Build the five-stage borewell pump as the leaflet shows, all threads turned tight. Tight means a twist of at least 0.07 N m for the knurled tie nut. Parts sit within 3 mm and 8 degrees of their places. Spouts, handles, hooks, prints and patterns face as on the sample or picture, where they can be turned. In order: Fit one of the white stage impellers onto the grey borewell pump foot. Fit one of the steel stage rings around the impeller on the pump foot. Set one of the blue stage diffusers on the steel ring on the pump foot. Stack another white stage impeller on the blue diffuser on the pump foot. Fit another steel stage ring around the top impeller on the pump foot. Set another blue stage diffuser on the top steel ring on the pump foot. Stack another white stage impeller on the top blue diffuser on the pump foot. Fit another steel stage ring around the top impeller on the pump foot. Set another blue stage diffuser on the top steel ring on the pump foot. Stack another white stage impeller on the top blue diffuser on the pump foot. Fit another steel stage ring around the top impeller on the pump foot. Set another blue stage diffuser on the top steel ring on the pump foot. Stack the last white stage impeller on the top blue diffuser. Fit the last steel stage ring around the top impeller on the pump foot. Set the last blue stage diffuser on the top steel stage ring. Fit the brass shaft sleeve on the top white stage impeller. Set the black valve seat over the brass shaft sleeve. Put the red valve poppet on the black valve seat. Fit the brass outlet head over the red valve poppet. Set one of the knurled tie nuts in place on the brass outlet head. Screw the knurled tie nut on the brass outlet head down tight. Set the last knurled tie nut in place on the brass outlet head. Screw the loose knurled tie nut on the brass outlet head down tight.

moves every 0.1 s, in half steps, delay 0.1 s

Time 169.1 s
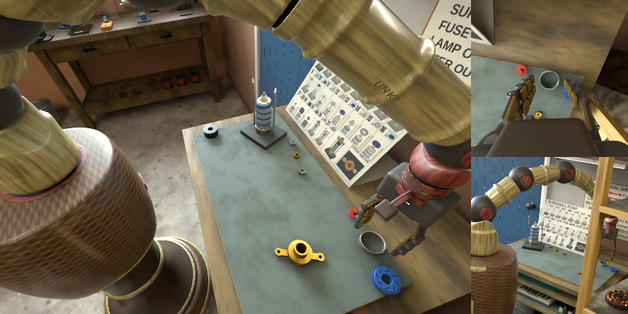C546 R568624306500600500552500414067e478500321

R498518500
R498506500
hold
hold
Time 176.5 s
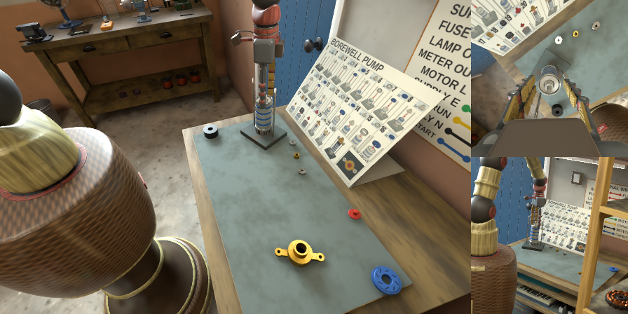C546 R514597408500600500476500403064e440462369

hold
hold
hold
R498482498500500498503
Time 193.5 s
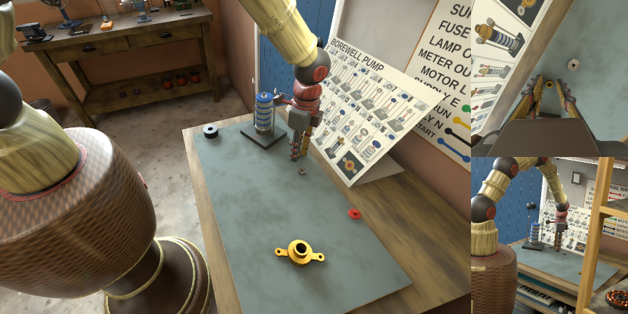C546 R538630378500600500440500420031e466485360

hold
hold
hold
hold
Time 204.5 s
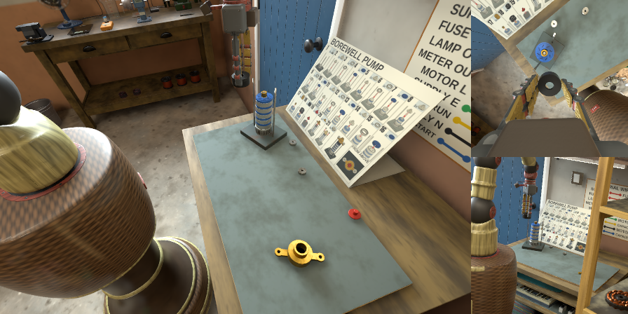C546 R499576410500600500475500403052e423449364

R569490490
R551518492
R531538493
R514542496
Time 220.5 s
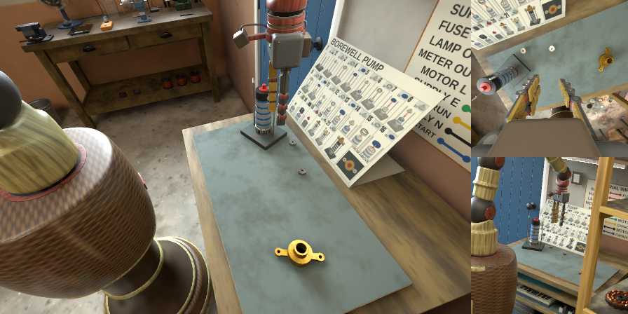C546 R519579364500600501502501400045e432451347

R508534390498478500500
R510538391498480498500
R509540394498480498500
R509540396498480498500
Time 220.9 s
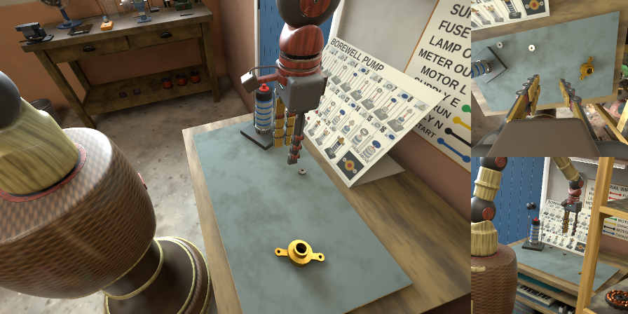C546 R521588337500600501520501402045e437454338

R507544396496480499500
R507550398496480499500
R506554402498480498500
R507558410498482498500
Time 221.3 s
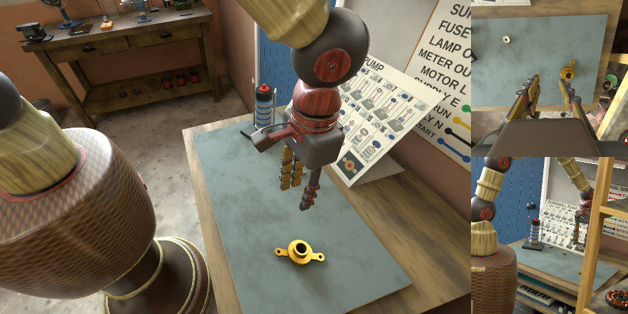C546 R523599316499600501534501406045e443459329

R507560422498486498500
R502560447498488500500
R502554471498492498500
R499540490498496498500
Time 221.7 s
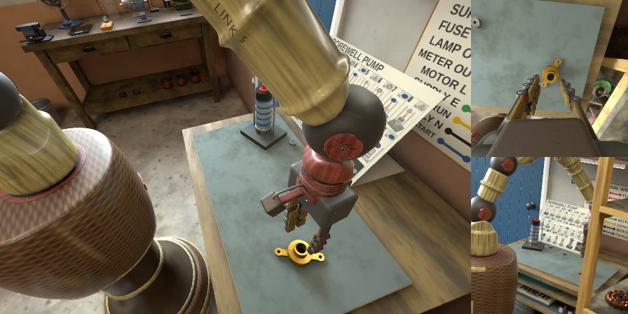C546 R525610302499600501543501410045e451467320

R498526498
R498510500
hold
hold
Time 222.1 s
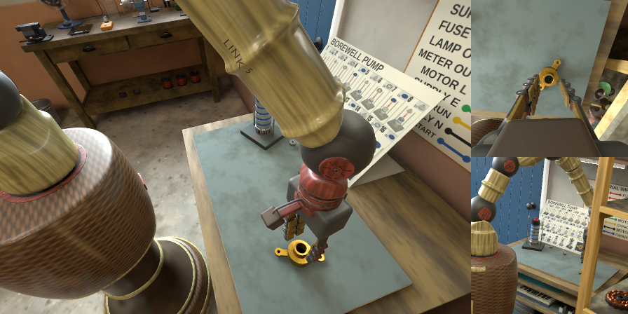C546 R525617300500600500544500410045e454471318

hold
hold
R498496502
R497494505
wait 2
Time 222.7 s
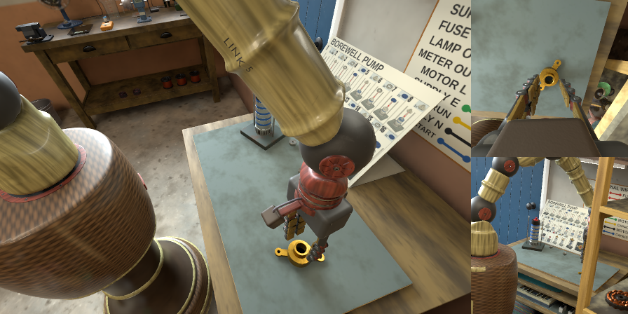C546 R525617301500600500544500410045e453471319

hold
R498504502
R501514504
R501522504
R498526502
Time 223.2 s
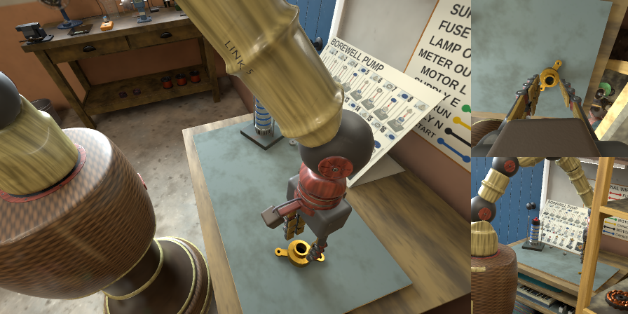C546 R525618301500600500544500410045e454472319

R496522501
R496514501
hold
R496500501
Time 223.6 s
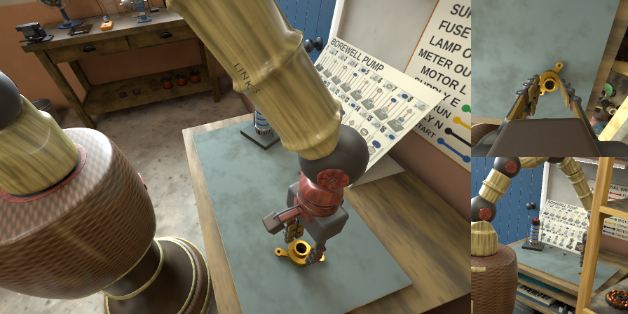C546 R525623301500600500544500410045e457475318

hold
hold
R498496500500500500474
hold
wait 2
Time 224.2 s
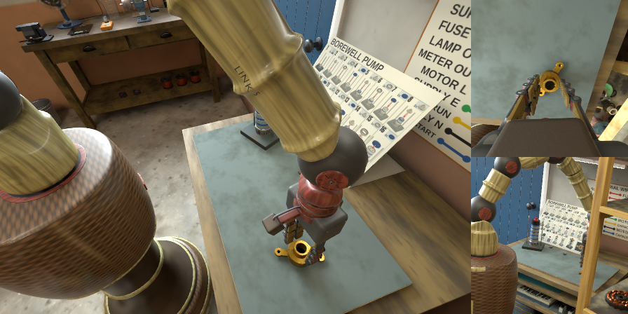C546 R525624301500600500544500410045e457475318

hold
hold
hold
hold
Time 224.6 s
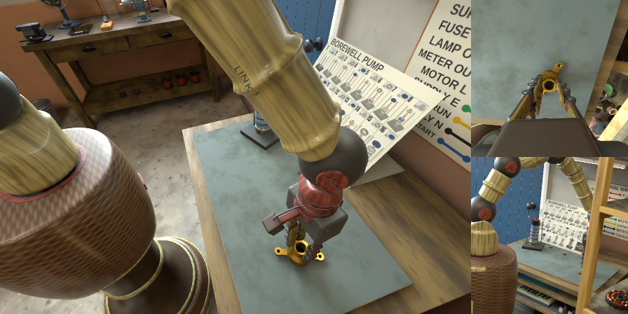C546 R525624301500600500544500410030e457475318

hold
hold
R496488501
R496476501
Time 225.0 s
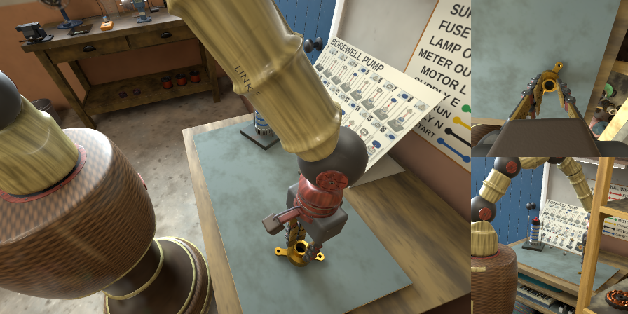C546 R525624301500600500544500410030e457475318

R497452510500504498500
R496430527500508500500
R493416550500512500500
R490416570500514500500
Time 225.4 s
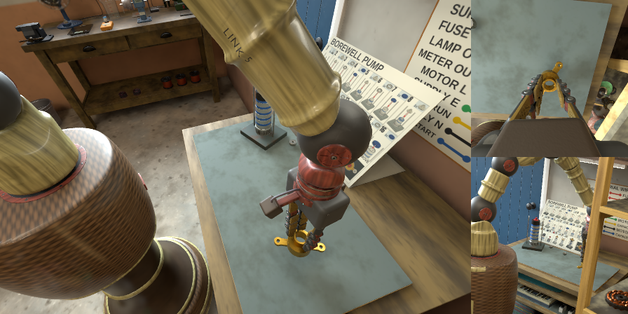C546 R525616304500600500542500409030e453470320

R488422587500516500500
R488430595502518502500
R488436597502520502500
R488438599502520500500
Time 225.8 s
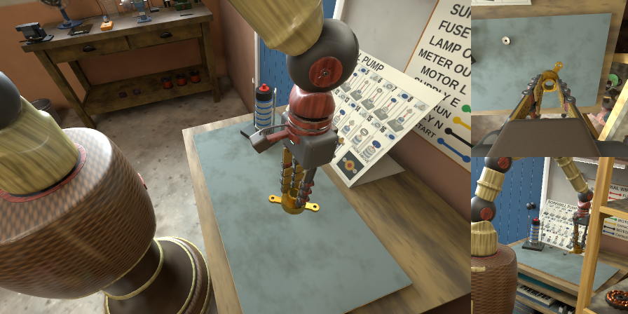C546 R523599323500600500529500404030e444460330

R486440601502520500500
R487442603502520500500
R487446603502520502500
R487450605502522502500
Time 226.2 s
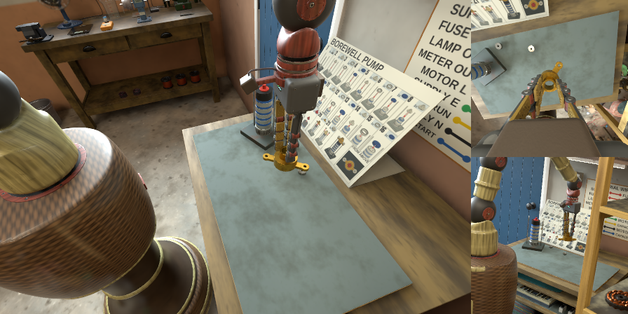C546 R521588344500600500515499401030e437454339

R487452607502522500500
R487452607502520500500
R487452607502520500500
R487456607502520500500
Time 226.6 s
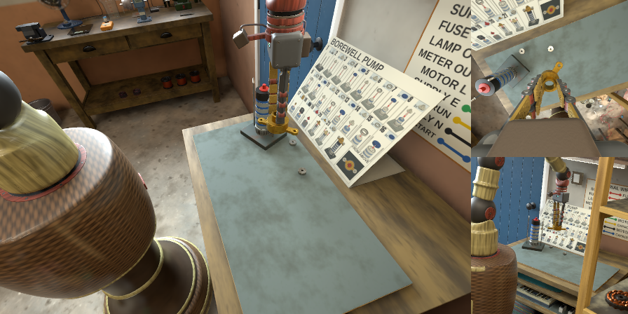C546 R518578366500600500499500400030e432451347

R488460609502520500500
R486460609502518502500
R487464607502516502500
R488472601502516500500
